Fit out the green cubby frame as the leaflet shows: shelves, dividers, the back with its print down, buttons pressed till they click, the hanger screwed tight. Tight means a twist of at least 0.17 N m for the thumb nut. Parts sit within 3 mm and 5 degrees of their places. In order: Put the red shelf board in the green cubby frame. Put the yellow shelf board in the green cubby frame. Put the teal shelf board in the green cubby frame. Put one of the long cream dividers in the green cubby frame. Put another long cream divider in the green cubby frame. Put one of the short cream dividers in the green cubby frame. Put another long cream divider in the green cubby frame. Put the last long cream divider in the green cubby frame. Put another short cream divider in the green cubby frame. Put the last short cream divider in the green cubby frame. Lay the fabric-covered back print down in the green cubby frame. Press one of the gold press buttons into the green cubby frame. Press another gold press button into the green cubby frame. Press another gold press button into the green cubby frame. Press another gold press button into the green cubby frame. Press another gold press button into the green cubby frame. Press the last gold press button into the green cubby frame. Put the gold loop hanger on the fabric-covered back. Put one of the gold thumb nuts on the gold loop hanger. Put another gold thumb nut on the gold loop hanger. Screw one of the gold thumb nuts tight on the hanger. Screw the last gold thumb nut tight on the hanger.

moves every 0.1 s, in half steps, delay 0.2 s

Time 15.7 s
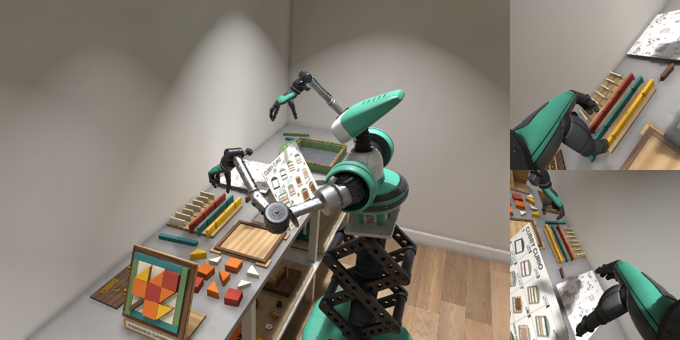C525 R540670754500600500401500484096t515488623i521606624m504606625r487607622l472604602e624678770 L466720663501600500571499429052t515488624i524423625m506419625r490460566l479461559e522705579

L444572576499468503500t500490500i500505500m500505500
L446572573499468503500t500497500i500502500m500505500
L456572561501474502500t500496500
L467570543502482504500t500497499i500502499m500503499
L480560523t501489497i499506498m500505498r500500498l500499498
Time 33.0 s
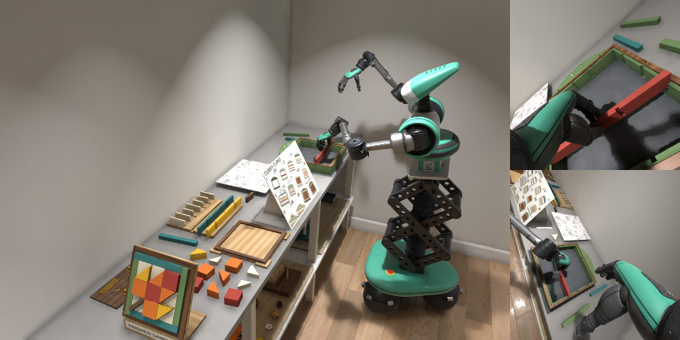C525 R648669881500600500401500484096t515488623i521606624m504606625r487607622l472604602e732678897 L610755848504600500588497453007t515465625i524443625m506443625r490457556l478458551e634711750

L497498495
hold
hold
hold
L498504496500498500500
L499508494
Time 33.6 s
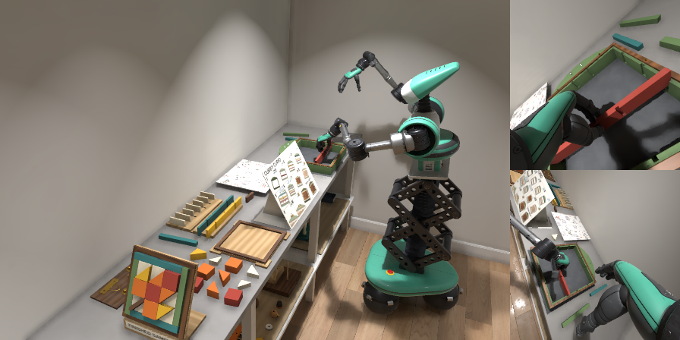C525 R648670881500600500401500484096t515488623i521606624m504606625r487607622l472604602e732678897 L609756847504600501588497452007t516465625i524443625m506443625r490457556l478458551e634711749

L499510494
L498508496
L500506500
L502504504
hold
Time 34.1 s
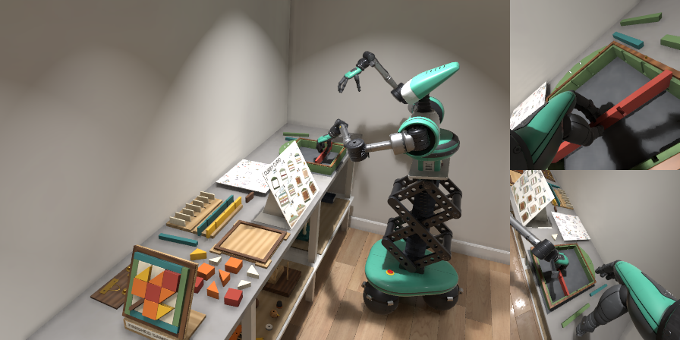C525 R648670881500600500401500484096t515488623i521606624m504606625r487607622l472604602e732678897 L609757847504600501588497453007t517465625i525443625m506443625r490457556l478458551e634712749

hold
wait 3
L502498504
L503498507
Le500492504
hold
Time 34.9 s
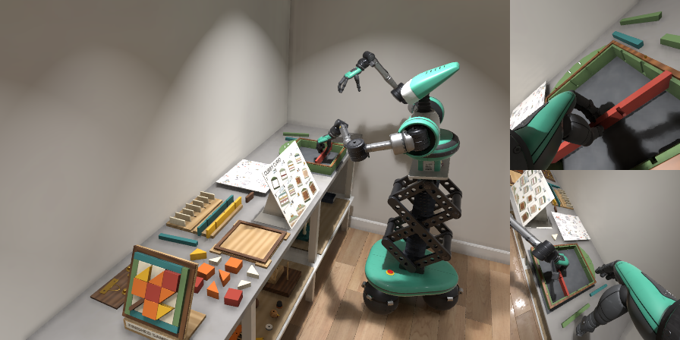C525 R648670881500600500401500484096t515488623i521606624m504606625r487607622l472604602e732678897 L610758848504600501588497453007t516465625i524443625m506443625r490457556l478458551e634712750

L502500504
L502504504
L503506501
L503506501
L499504498
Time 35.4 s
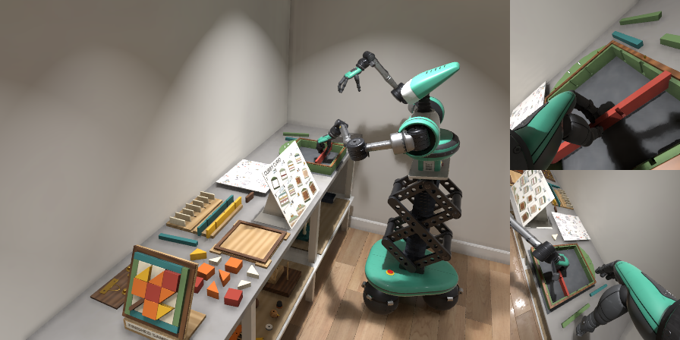C525 R648669881500600500401500484096t515488623i521606624m504606625r487607622l472604602e732678897 L610758848504600500588497453007t515465624i524443625m506444625r490457556l478458551e634712750

L498500496
hold
hold
L499500498
hold
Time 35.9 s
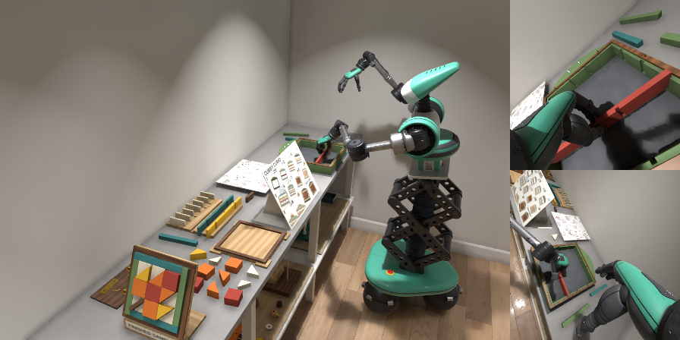C525 R648670881500600500401500484096t515488623i521606624m504606625r487607622l472604602e732678897 L609759848504600501588497453007t515465624i524443625m506444625r490457556l478458551e634712749

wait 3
L499498498
hold
hold
L500500496
L499502494
L500504496
L499504498
L501504502
L504502505
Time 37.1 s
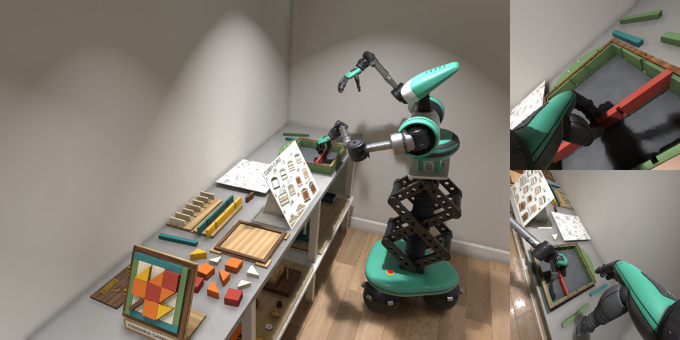C525 R648670881500600500401500484096t515488623i521606624m504606625r487607622l472604602e732678897 L609760847504600501588497453007t516465625i524443625m506443625r490457556l478458551e634712749

hold
hold
hold
hold
hold
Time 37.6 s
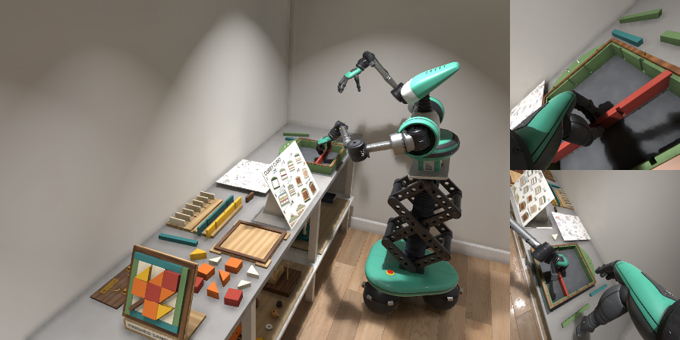C525 R648670881500600500401500484096t515488623i521606624m504606625r487607622l472604602e732678897 L610760848504600501588497453007t516465624i524443625m506443625r490457556l478458551e634713749

L501502502
L500506500
L500510500
L500510500
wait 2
Lt501492498i499504499m500502500
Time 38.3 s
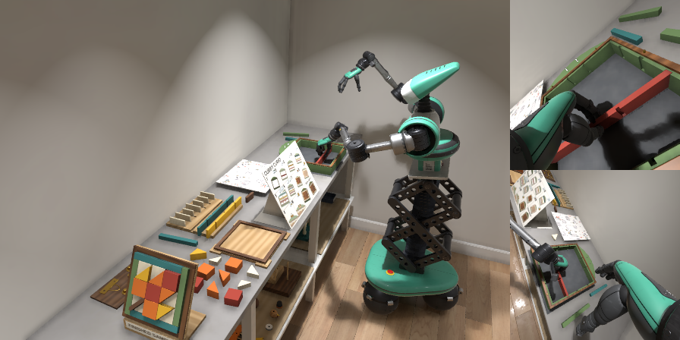C525 R648670881500600500401500484096t515488623i521606624m504606625r487607622l472604602e732678897 L610762848504600501588497453007t515465624i524443625m506444625r490457556l478458551e635713750

Lt500498500i500501500m500501500
Lt500501500i500499500m500499500
Lt500501500i500499500
Lt500502500i500498500m500498500
Lt500502500i500497500m500497500
Lt500505500i500494500m500493500r500501501l500501501
Lt500503500r500501502
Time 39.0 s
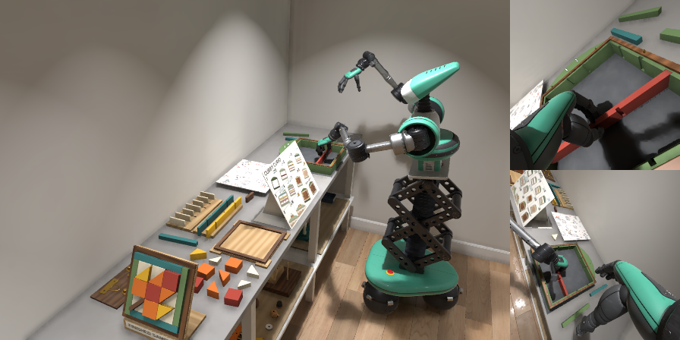C525 R648670881500600500401500484096t515488623i521606624m504606625r487607622l472604602e732678897 L610762848504600501588497453011t515468625i524441626m506442625r490457556l478458551e635713750

Lr500502506l500501504
Lr500501504l501503505
Li499499500l501502505
Lr500502503l501501504
Lr500502503
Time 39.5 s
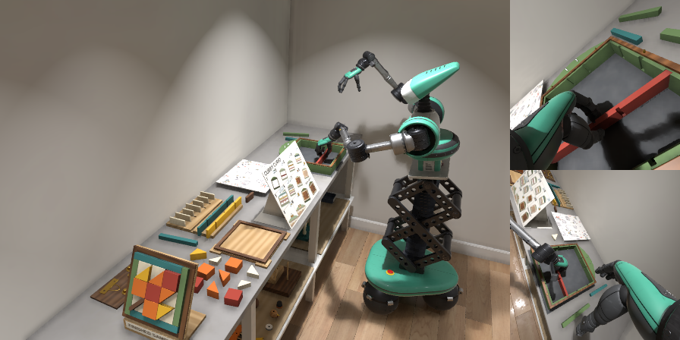C525 R648670881500600500401500484096t515488623i521606624m504606625r487607622l472604602e732678897 L610762848504600501588497453021t515471625i524436626m506435625r490459561l478461556e635713750

Lr500501503
Ll500500501
Lr500499501
L502498499r500499501
Lr500499501
L500496500
L500486500r500500501
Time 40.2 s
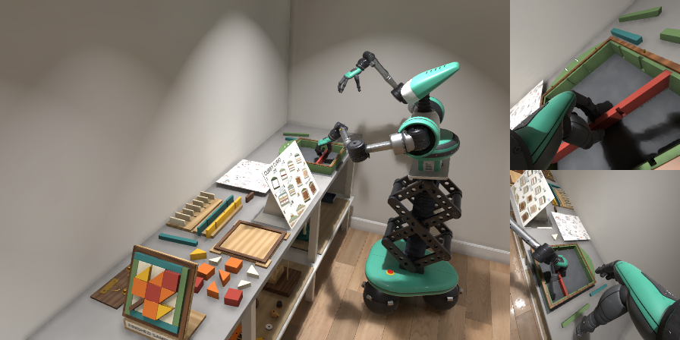C525 R648670881500600500401500484096t515488623i521606624m504606625r487607622l472604602e732678897 L610762848504600501588497453021t515471625i523435626m506435625r490460565l478461559e635713750

L499472498
L497452490
L494438478498502501500
L489430459499508503500e477470456
L483432437501516502500
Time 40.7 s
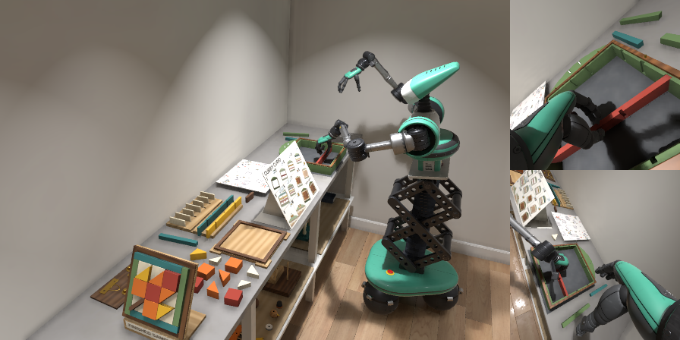C525 R648670881500600500401500484096t515488623i521606624m504606625r487607622l472604602e732678897 L609757847504600501588497453021t515471625i523435626m506435625r490460566l478461559e634712749

L477438420500520500500
L475440410500520500500
L476442407498520501500
L476442407498518501500
L474442408498518501500e499472410
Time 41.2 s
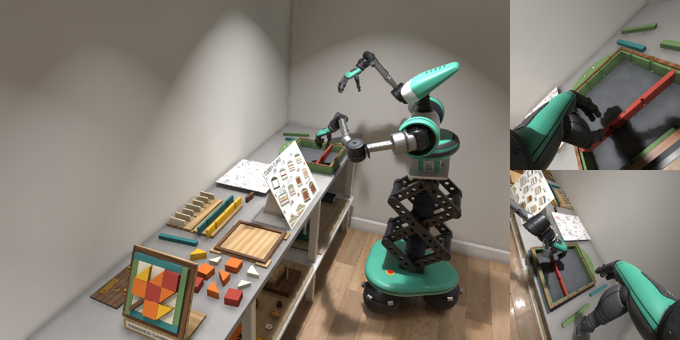C525 R648670881500600500401500484096t515488623i521606624m504606625r487607622l472604602e732678897 L605740831502600501582499443021t515471625i523435626m506435625r490460566l478461559e628706732

L474442408500520500500
L474440408500520500500
L476442407500520500500
L474442408498520501500
L474442408498518501500
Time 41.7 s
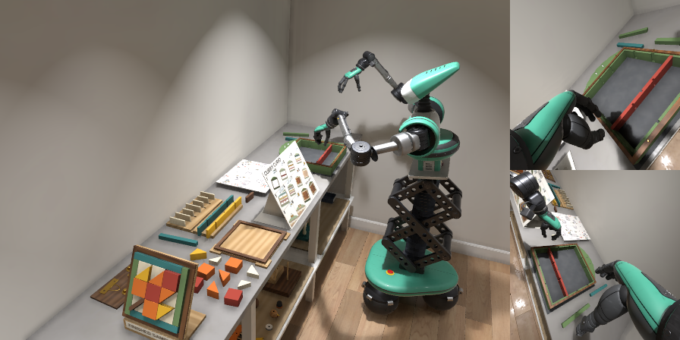C525 R648670881500600500401500484096t515488623i521606624m504606625r487607622l472604602e732678897 L599726808501600501572500430021t515471625i523435626m506435625r490460566l478461559e629700709

L474442408500518500500
L475442410500518500500
L476446414500518500500
L477450420498516501500
L484462439498514501500e518480467
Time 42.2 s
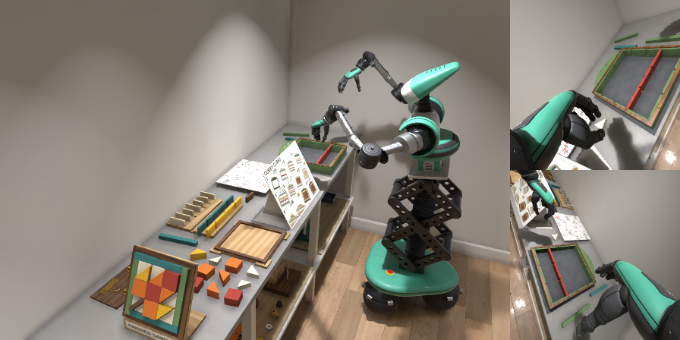C525 R648670881500600500401500484096t515488623i521606624m504606625r487607622l472604602e732678897 L592711785500600501559501419021t515471625i523435626m506435625r490460566l478461559e635695692

L490474460e509484482
L495486480499504498500
hold
hold
hold
